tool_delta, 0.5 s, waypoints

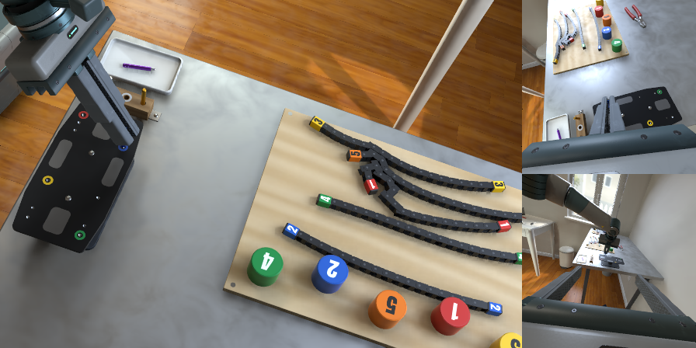R -465 597 703, 87 30 -40, -38 -12 -92, 128. L -25 755 527, 53 82 -22, -39 1 -92, 5. Camera 839, 16 83 53, 98 -19 0

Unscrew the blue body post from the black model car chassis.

R500500500500500500500 L502501497503501494495
